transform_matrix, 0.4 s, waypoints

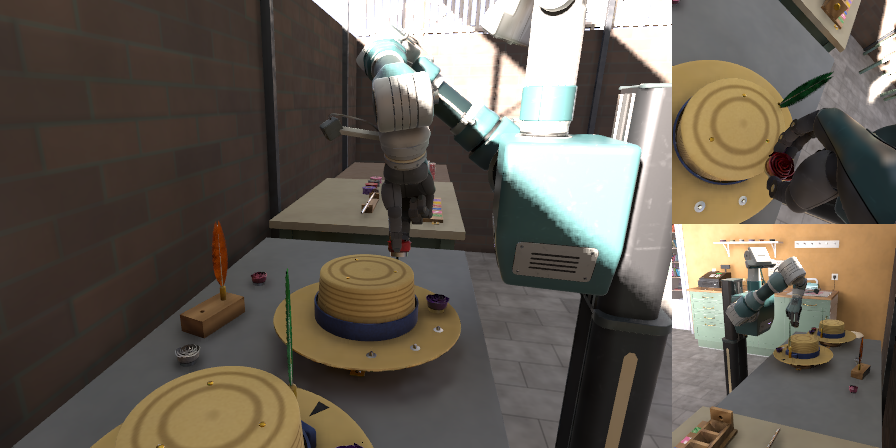R 255 103 220, -7 19 -98, 8 -98 -20, 26, tips 15 27 124, 24 67 125, 6 68 125, -10 43 56, -22 42 51. Base. Camera 148 733 433, 30 -91 -28, -95 -32 0
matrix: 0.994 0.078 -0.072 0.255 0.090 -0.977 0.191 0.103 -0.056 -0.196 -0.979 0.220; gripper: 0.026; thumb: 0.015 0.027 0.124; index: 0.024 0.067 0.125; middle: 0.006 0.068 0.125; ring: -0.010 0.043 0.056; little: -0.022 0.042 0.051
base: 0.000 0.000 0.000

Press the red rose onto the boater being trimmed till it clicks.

matrix: 0.933 -0.359 -0.024 0.211 -0.352 -0.925 0.140 0.141 -0.072 -0.122 -0.990 0.183; gripper: 0.012; thumb: 0.016 0.037 0.121; index: 0.023 0.063 0.124; middle: 0.006 0.062 0.123; little: -0.021 0.041 0.051
